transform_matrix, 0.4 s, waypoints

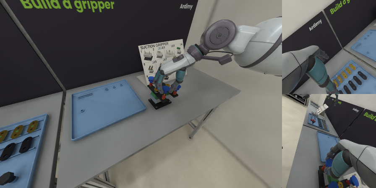R 545 -226 165, 3 6 -100, 32 94 6, 22, tips 22 36 153, 34 78 154, 8 79 154. L 505 547 357, 0 0 -100, -100 0 0, 119, tips 21 14 152, 30 -130 154, 6 -130 154. Base. Head -15 42. Camera 237 -21 445, 72 -19 -67, -26 -97 0
right matrix: -0.947 0.321 0.027 0.545 0.322 0.945 0.059 -0.226 -0.007 0.065 -0.998 0.165; gripper: 0.022; thumb: 0.022 0.036 0.153; index: 0.034 0.078 0.154; middle: 0.008 0.079 0.154
left matrix: 0.000 -1.000 0.002 0.505 -1.000 0.000 0.000 0.547 0.000 -0.002 -1.000 0.357; gripper: 0.119; thumb: 0.021 0.014 0.152; index: 0.030 -0.130 0.154; middle: 0.006 -0.130 0.154
base: 0.000 0.000 0.000
head: -0.260 0.728

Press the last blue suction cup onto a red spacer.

right matrix: -0.947 0.321 0.027 0.544 0.322 0.945 0.059 -0.225 -0.006 0.064 -0.998 0.154; gripper: 0.007; thumb: 0.023 0.052 0.148; index: 0.033 0.070 0.152; middle: 0.008 0.072 0.152
left matrix: 0.000 -1.000 0.000 0.505 -1.000 0.000 0.000 0.547 0.000 0.000 -1.000 0.357
head: -0.258 0.727
